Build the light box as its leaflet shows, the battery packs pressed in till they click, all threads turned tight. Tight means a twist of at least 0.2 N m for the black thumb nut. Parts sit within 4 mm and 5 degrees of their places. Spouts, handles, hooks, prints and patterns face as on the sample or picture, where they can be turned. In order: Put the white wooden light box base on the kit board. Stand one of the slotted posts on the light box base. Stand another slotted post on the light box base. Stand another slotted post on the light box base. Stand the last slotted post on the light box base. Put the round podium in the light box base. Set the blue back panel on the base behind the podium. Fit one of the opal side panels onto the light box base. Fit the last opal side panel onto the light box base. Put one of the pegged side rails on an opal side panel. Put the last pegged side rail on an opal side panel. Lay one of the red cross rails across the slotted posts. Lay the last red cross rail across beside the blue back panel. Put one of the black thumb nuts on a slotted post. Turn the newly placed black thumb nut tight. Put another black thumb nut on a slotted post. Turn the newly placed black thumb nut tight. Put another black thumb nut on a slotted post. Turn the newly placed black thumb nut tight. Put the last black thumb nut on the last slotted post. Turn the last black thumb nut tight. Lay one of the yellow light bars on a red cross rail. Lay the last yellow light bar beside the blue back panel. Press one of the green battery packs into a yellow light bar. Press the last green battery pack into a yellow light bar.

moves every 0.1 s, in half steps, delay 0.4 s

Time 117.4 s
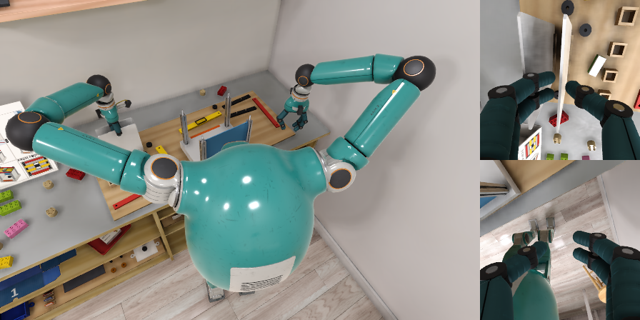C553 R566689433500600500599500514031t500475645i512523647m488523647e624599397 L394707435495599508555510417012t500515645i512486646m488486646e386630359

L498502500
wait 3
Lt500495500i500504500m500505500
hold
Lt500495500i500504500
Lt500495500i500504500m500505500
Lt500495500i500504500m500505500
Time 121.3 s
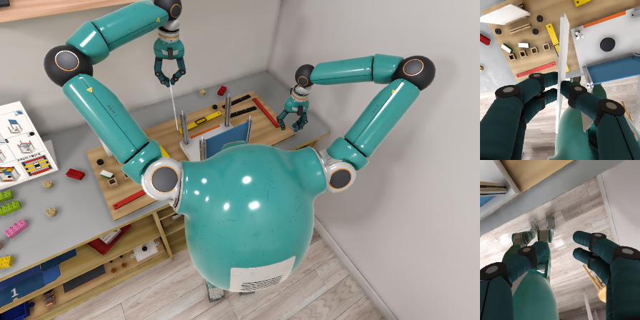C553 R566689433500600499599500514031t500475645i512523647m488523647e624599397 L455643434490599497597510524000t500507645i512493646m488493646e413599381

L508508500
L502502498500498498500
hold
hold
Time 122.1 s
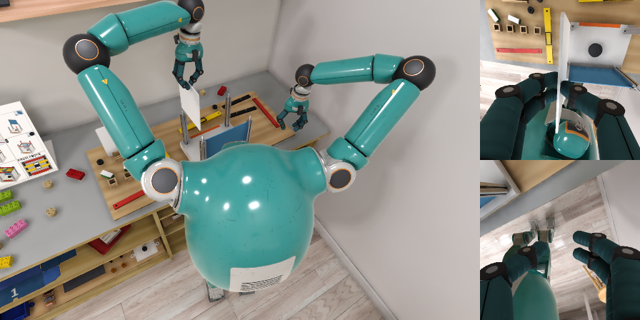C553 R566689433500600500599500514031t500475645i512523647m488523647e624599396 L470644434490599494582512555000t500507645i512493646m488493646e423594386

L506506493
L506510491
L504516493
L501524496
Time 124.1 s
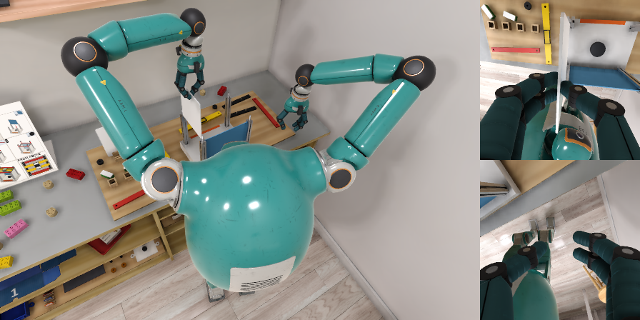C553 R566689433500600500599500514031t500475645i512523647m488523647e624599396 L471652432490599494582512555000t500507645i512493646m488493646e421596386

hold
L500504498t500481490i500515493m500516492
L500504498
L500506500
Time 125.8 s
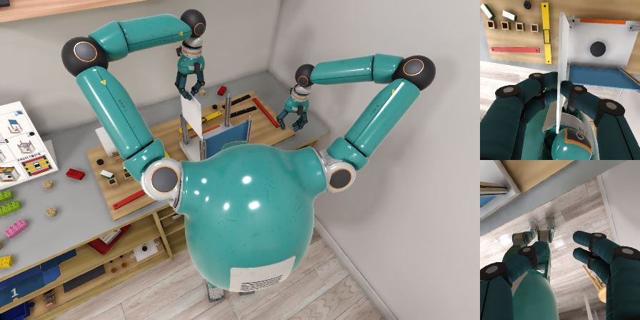C553 R566689433500600500599500514031t500475645i512523647m488523647e624599396 L471652432490599493582512555000t500507645i512493646m488493646e421596386

hold
L500502500502500500500
L500506500
L500510498502500500500
L500510498502500500500
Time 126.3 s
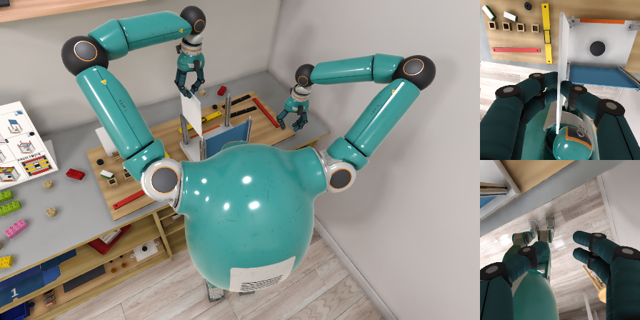C553 R566689433500600500599500514031t500475645i512523647m488523647e623599396 L471651432490599493583512555000t500507645i512493646m488493646e421596386

L500508500
L500506500
L500508500
L500510500
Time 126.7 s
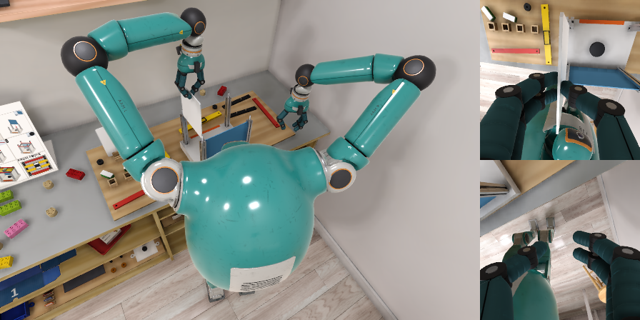C553 R566689433500600500599500514031t500475645i512523647m488523647e624599396 L471652432490599495583511555000t500507645i512493646m488493646e421596386

L500508500
hold
hold
hold
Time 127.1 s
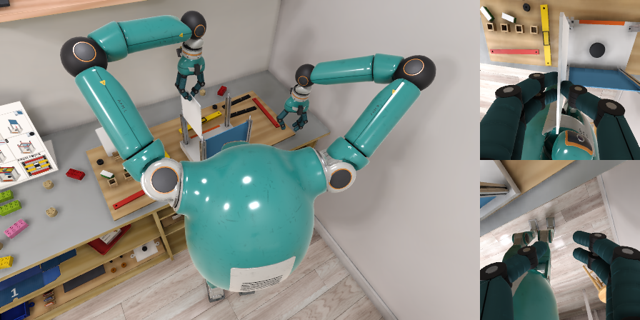C553 R566689433500600500599500514031t500475645i512523647m488523647e624599396 L471654432490599495583511555000t500507645i512493646m488493646e420596386

L500510500500502500500
L500524500
L498540500
L500550500
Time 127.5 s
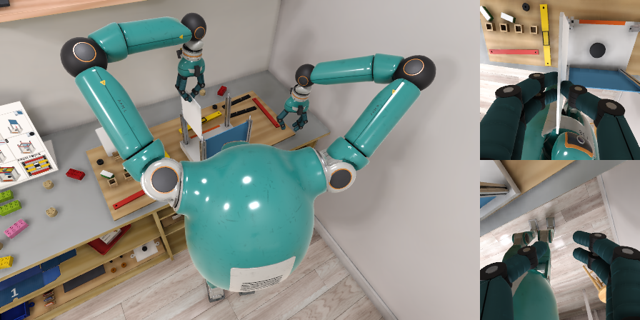C553 R566689433500600500599500514031t500475645i512523647m488523647e624599396 L471655432490599495583511555000t500507645i512493646m488493646e420596386

L500560500e496514511
L500568498e499514514
L500570498
L500570498
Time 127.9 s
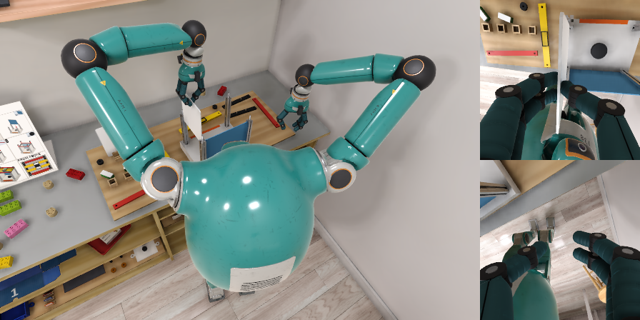C553 R566689433500600500599500514031t500475645i512523647m488523647e624599396 L471660432490599495583511554000t500507645i512493646m488493646e419598387

L500568500
L500568500
L500564498
L500556498
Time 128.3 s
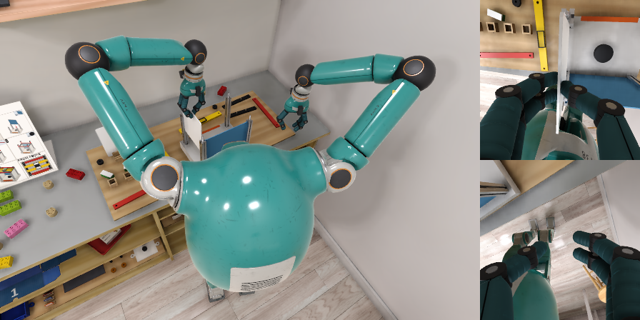C553 R566689433500600500599500514031t500475645i512523647m488523647e624599397 L471676432489599495583511554000t500507645i512493646m488493646e419602390

L500542498500502500500
L500528500e505506507
L500518500i500516492m500515493
L500514500
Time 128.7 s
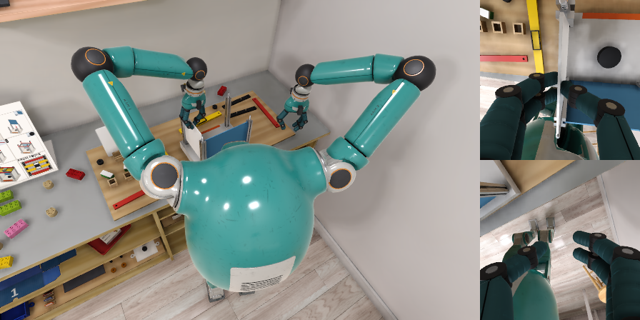C553 R566689433500600500599500514031t500475645i512523647m488523647e624599396 L471689432489599495583511554000t500507645i512493646m488493646e418607395

hold
hold
hold
hold
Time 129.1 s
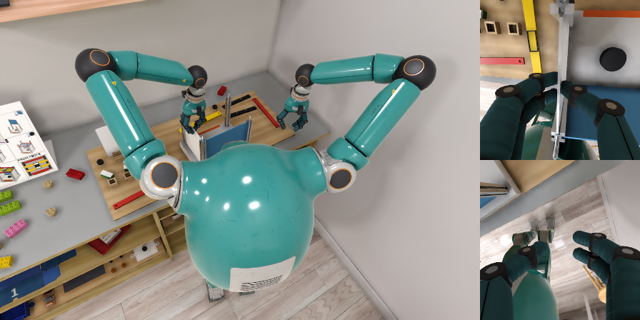C553 R566689433500600500599500514031t500475645i512523647m488523647e624599396 L471696432489599496584511554000t500507645i512493646m488493646e419609397

Lt500490496i500508497m500508497
L500500498t500499500i500501500m500501500
Lt500501500i500499500m500499500
Lt500503500i500497500m500497500
Lt500504499i500496499m500496499
Lt500506500i500494500m500494500
Li500496500
hold
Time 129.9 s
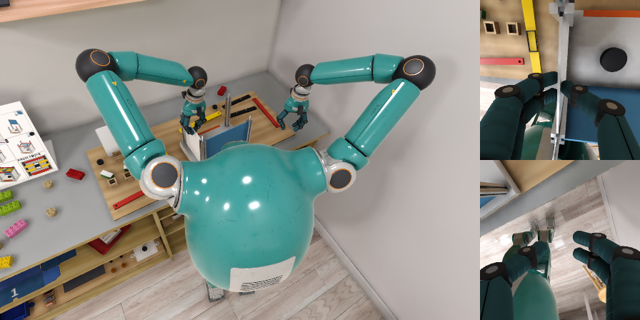C553 R566689433500600500599500514031t500475645i512523647m488523647e623599396 L471696432489599496584511554001t500509646i512491647m488491647e419610397

Lt500502500i500499500
hold
hold
hold
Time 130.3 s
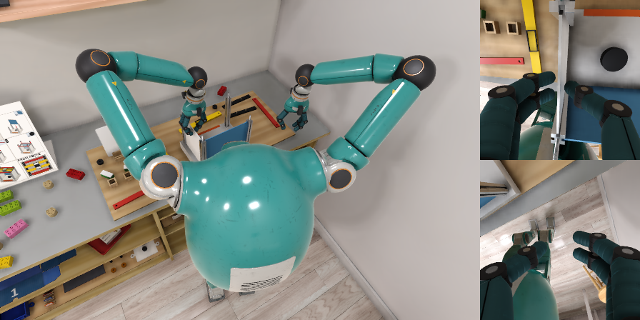C553 R566689433500600500599500514031t500475645i512523647m488523647e624599396 L471697432489599496584511554012t500515645i512486646m488486646e419610397

L500482500t500505500i500495500m500495500
L498460500t500511500i500489500m500489500
L487440501500496500500
L468434505502490500500
L432446510502470498500
L397466514503450497500e444500439
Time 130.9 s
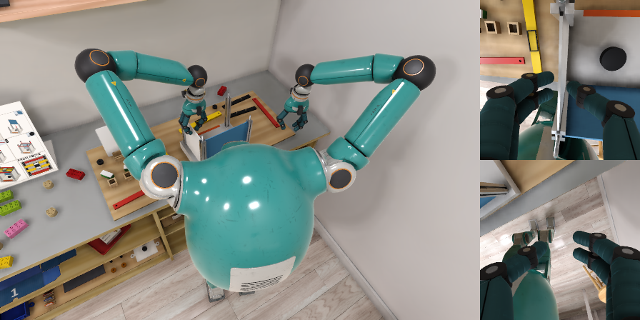C553 R566689433500600500599500514031t500475645i512523647m488523647e623599396 L471694432489599496584511553017t500518645i512484646m488483647e419610397

L378484516503438497500e442510438
L376494516500436498500e447516443
L378502514500436498500e453522451
L380506515500436498500e462522459
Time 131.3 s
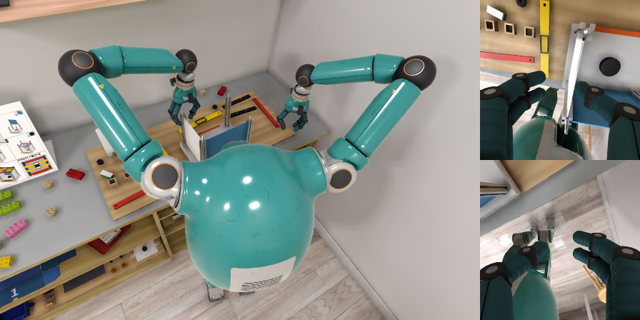C553 R566689433500600500599500514031t500475645i512523647m488523647e624599396 L461682433491599495575510566035t500527645i512475646m488475647e413606389

L380512515500436500500e468524467
L382516515498436500500e476522476
L384522516498436500500e483520486
L388530515496438499500e488520497
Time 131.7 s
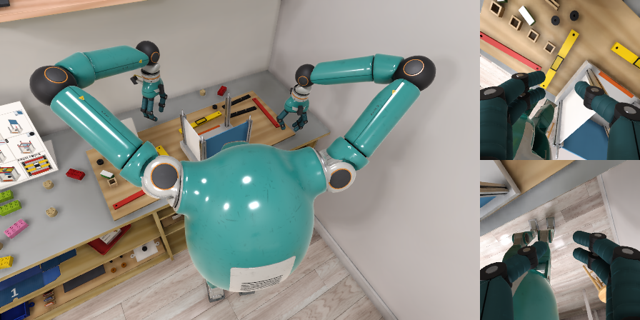C553 R566689433500600500599500514031t500475645i512523647m488523647e624599397 L438681436496600494542507591035t500527645i512475646m488474647e402609377

L399532513498440502500
L409532513498444502500
L428540509496452501500
L449540507498462502500
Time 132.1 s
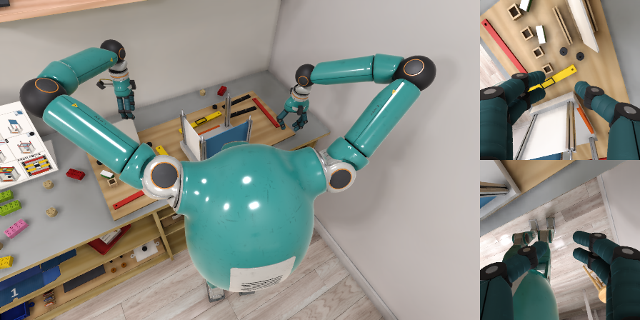C553 R566689433500600500599500514031t500475645i512523647m488523647e624599396 L409685439502600491489509599035t500527645i512475646m488474647e396614372

L472534506498476502500
L487526503500488500500
L496514501
hold
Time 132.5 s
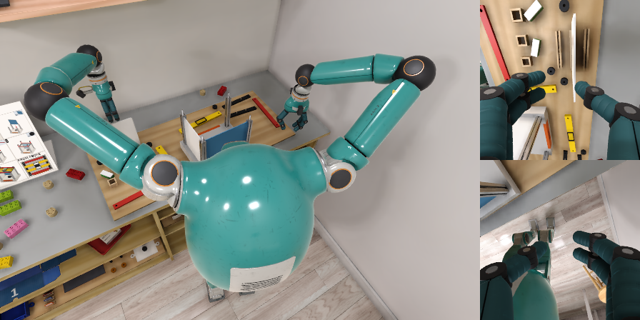C553 R566689433500600500599500514031t500475645i512523647m488523647e624599396 L392693441506599490453512587035t500527645i512475646m488474647e395619374

L500500500500500500500
hold
L502502500t500496500i500504500m500504500
L501514506498500500500t500492500i500507500m500507500
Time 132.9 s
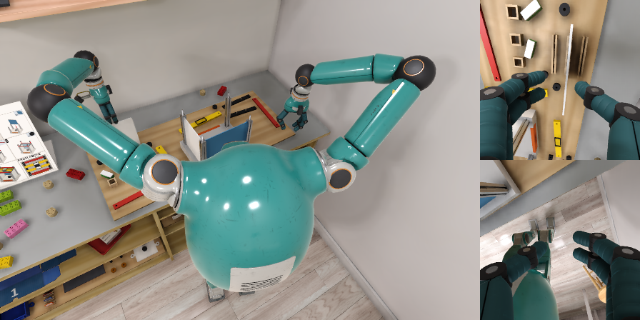C553 R566689433500600500599500514031t500475645i512523647m488523647e624599396 L389697442507599490445512583035t500527645i512475646m488474647e394622376

L499528512498502500500t500490497i500507498m500508498
L499534512498502500500t500498500i500502500m500503500
L500532508t500496500i500504500m500504500
L501528504t500499502i500502501
L502524500t500497501i500503501
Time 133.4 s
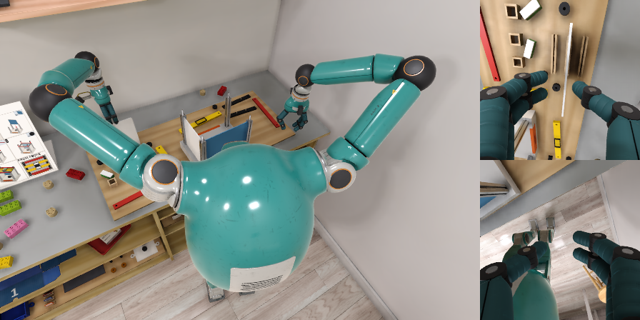C553 R566689433500600500599500514031t500475645i512523647m488523647e624599396 L389699443507599490445513583026t500522645i512479646m488479647e394623376

L500514500t500490497i500507498m500508498
Lt500476488i500519492m500519492
Lt500501500i500501500m500500501
hold
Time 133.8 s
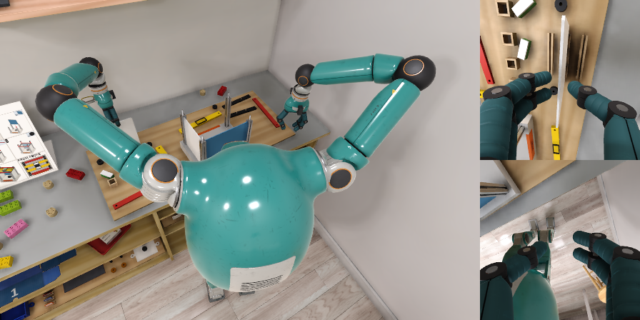C553 R566689433500600500599500514031t500475645i512523647m488523647e624599396 L389706444507599489446513583018t500518645i512482646m488483646e395626380

Lt500512505i500493504m500492503
Lt500506502i500496502m500496501
L500502500t500502501
hold
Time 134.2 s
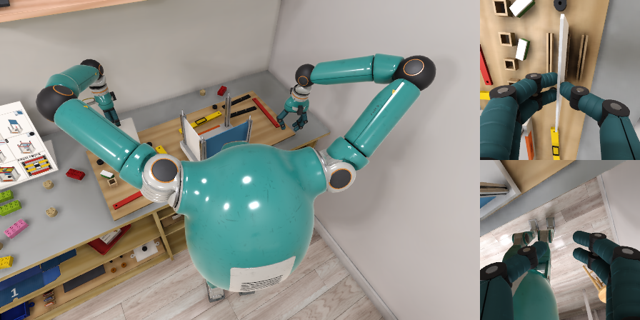C553 R566689433500600500599500514031t500475645i512523647m488523647e624599396 L389707444507599489446513583002t500509642i512490644m488490645e395626380

Lt500499500
hold
hold
Lt500494500i500506500m500505500
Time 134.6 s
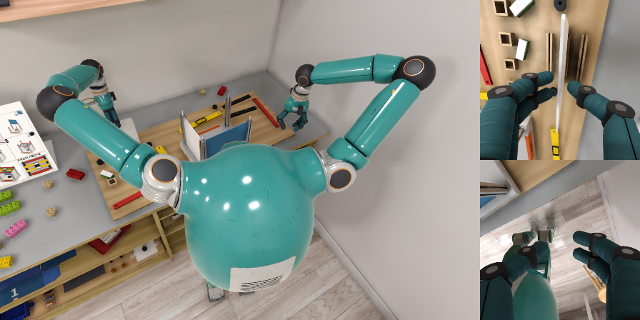C553 R566689433500600500599500514031t500475645i512523647m488523647e624599396 L389707444507599489446513583016t500518646i512484647m488484647e395626380

hold
Lt500494500i500506500m500505500
Lt500494500i500506500m500506500
Lt500494500i500506500m500506500
Lm500506500
Lt500496498i500505498m500503499
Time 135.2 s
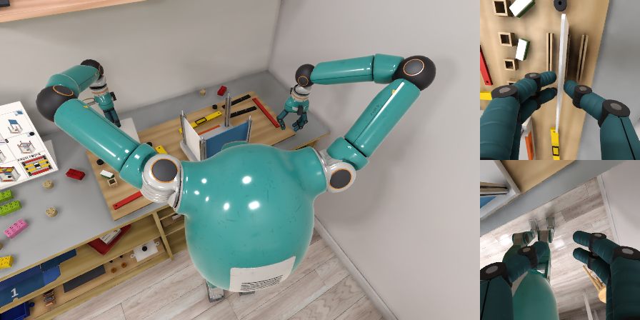C553 R566689433500600500599500514031t500475645i512523647m488523647e624599396 L389707444507599489446513583007t500512646i512489647m488488647e395627380

Lt500488493i500510494m500508495
Lt500481488i500516491m500514492
Lt500479488i500517491m500515492
hold
L500488498
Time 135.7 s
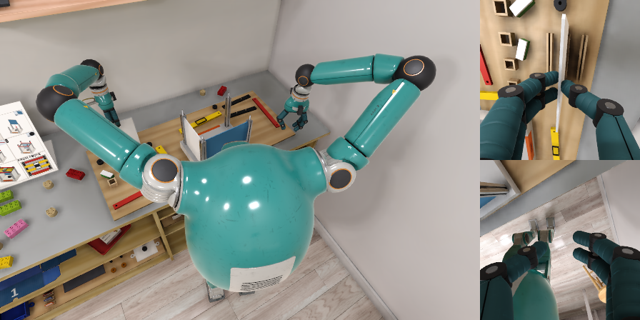C553 R566689433500600500599500514031t500475645i512523647m488523647e624599396 L389707444507599489446513583000t500509647i512492648m488492648e395627380

L500468500
L512446503
L531430507
L554420508500496500500e515458495
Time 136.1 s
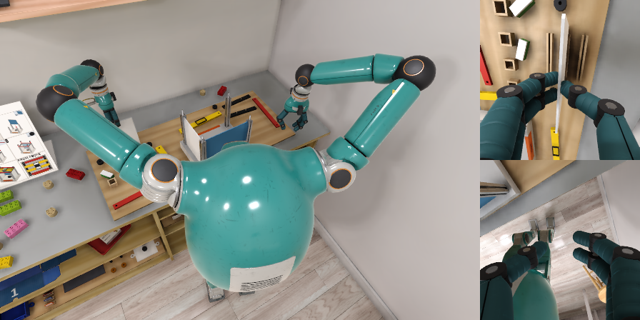C553 R566689433500600500599500514031t500475645i512523647m488523647e624599396 L389707444507599489446513583000t500507645i512493647m488493646e395627380

L571412511500490500500
L583410512502484502500
L588410511503478505500
L588414509503474505500
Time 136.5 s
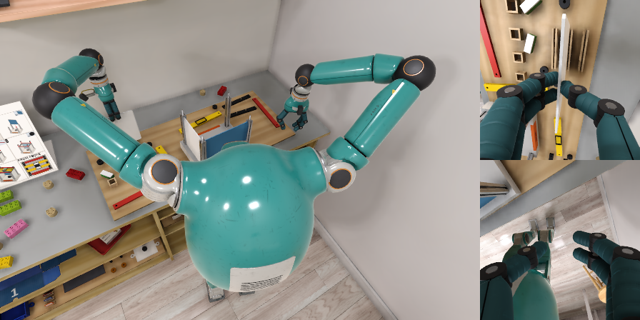C553 R566689433500600500599500514031t500475645i512523647m488523647e624599396 L393695445507599489446513583000t500507645i512493647m488493646e396623379

L590416509503472503500
L594418512505470503500e540450507
L598422511507468506500
L600426511507464506500
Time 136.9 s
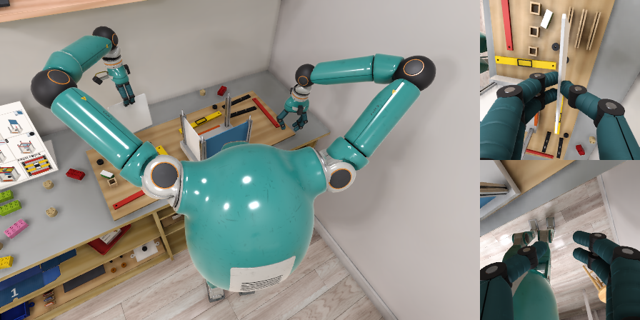C553 R566689433500600500599500514031t500475645i512523647m488523647e624599396 L411676447506600492435510575000t500507645i512493647m488493646e400613378

L602428512507460504500
L605434515508456502500
L607440517508452502500
L611446518508450500500e578454517
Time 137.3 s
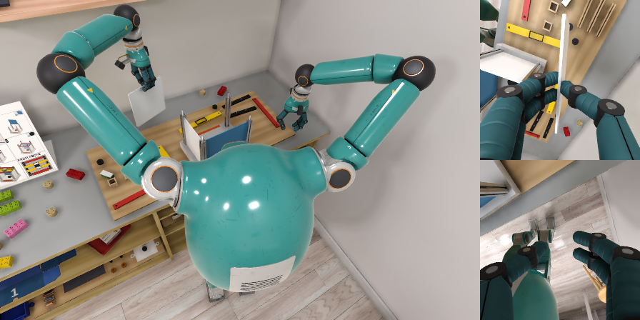C553 R566689433500600500599500514031t500475645i512523647m488523647e624599397 L431659449503600498419504559000t500507645i512493647m488493646e408602379

L614454521507446497500
L616462521504444493500
L615476525500442490500
L617486527499440487500
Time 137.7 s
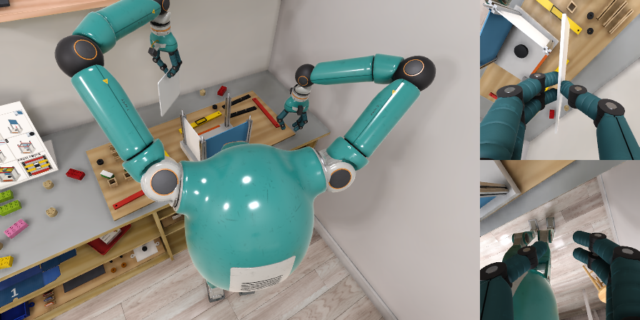C553 R566689433500600500599500514031t500475645i512523647m488523647e624599397 L454645453501600504404500529000t500507645i512493647m488493646e420593382

L619498528499442487500
L617510527497446487500
L611518524496452489500
L598520521498464491500
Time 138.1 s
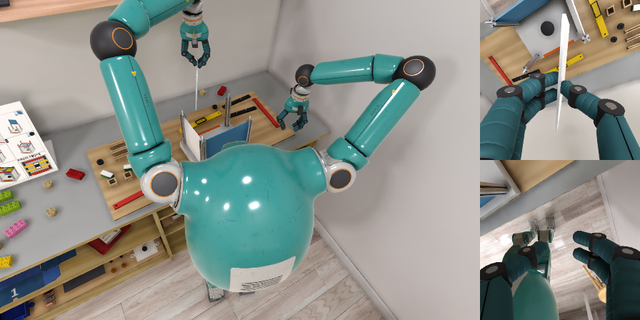C553 R566689433500600500599500514031t500475645i512523647m488523647e624599396 L479638457504600507401504488000t500507645i512493647m488493646e439587388

L581518515499476496500
L559516511500486498500
L542510505
L524504503
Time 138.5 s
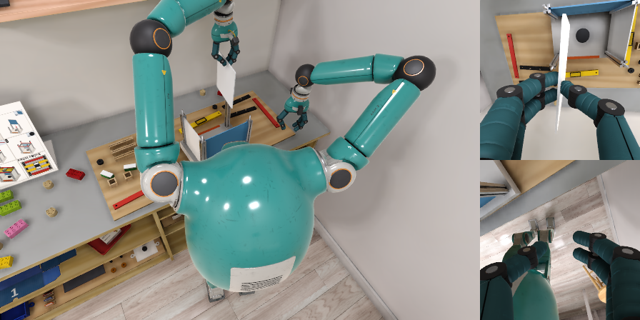C553 R566689433500600500599500514031t500475645i512523647m488523647e624599396 L504640463509599506413511452000t500507645i512493647m488493646e457588395

L508502502500500498500
hold
L498500500
hold
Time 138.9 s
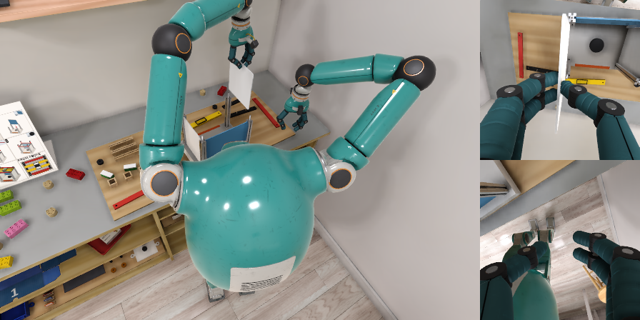C553 R566689433500600500599500514031t500475645i512523647m488523647e624599396 L516643465510599507417512445000t500507645i512493647m488493646e468592399

hold
hold
L500498502
hold
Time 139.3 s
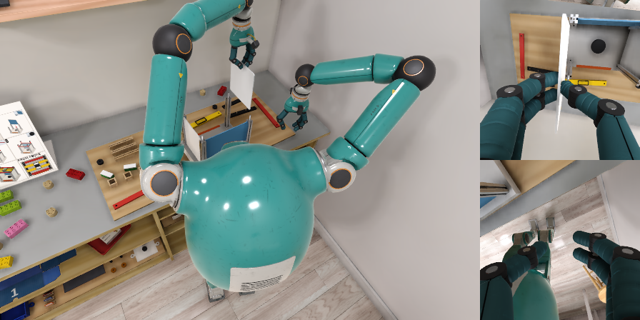C553 R566689433500600500599500514031t500475645i512523647m488523647e624599396 L516644465511599507418513445000t500507645i512493647m488493646e469592399

L500500502
hold
hold
L501502494
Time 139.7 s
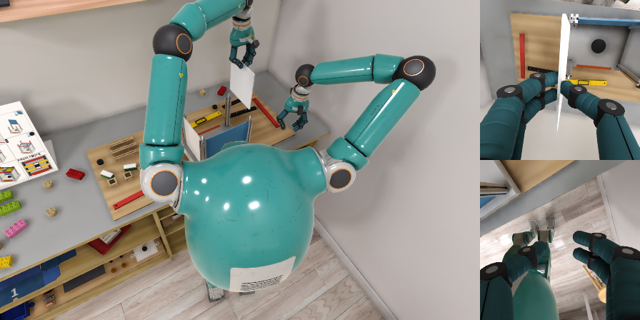C553 R566689433500600500599500514031t500475645i512523647m488523647e624599396 L516643465511599507418513445000t500507645i512493647m488493646e469592399

L504504489500498500500
L505508487
L504512489498498502500
L500520492
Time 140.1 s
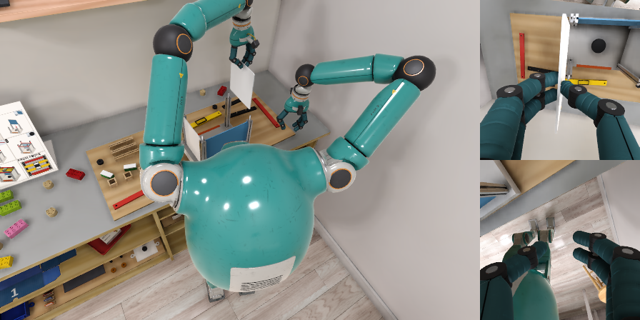C553 R566689433500600500599500514031t500475645i512523647m488523647e624599396 L516643465511599507418513445000t500507645i512493647m488493646e469592400

L497526495
L495526497e497496497
L497522497
L498516498
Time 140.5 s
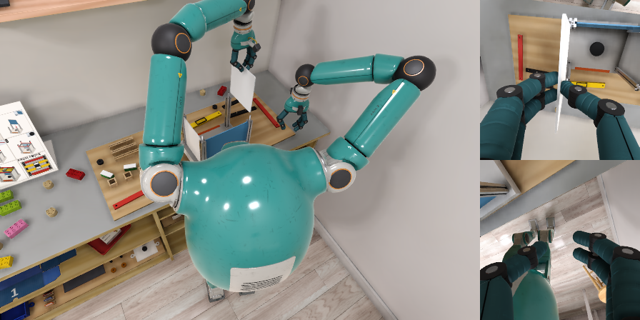C553 R566689433500600500599500514031t500475645i512523647m488523647e624599396 L517646463510599506418512444000t500507645i512493647m488493646e468591398

L498512498
L498506500500500502500
hold
hold
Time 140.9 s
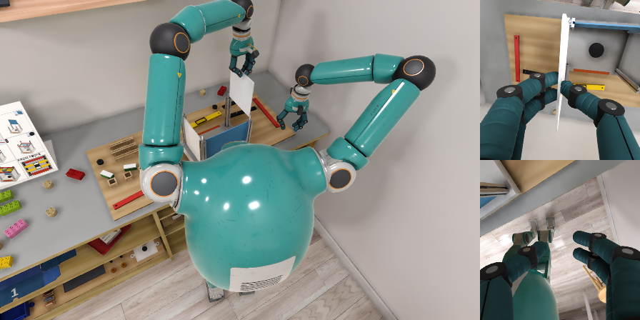C553 R566689433500600500599500514031t500475645i512523647m488523647e624599396 L516651462510599506418511444000t500507645i512493647m488493646e467591398

hold
hold
hold
L502500500498502498500
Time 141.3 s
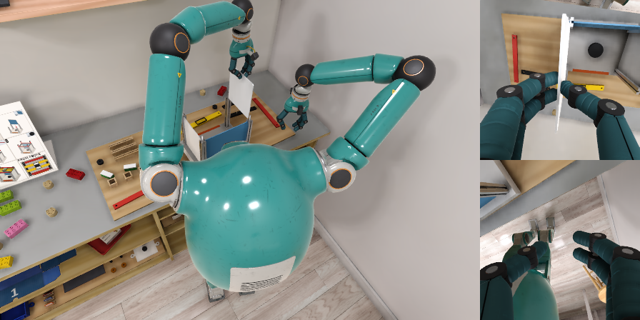C553 R566689433500600500599500514031t500475645i512523647m488523647e624599396 L516652462509599506418511443000t500507645i512493647m488493646e467591398

hold
L500498500500500498500
L500498498
hold
hold
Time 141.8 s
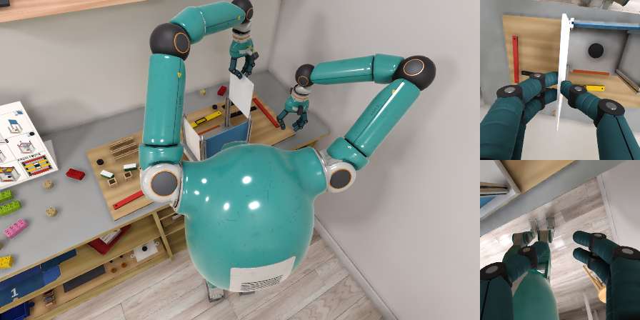C553 R566689433500600500599500514031t500475645i512523647m488523647e624599396 L516652462510599505418511444000t500507645i512493647m488493646e467591398

hold
hold
L500500502
L500502502
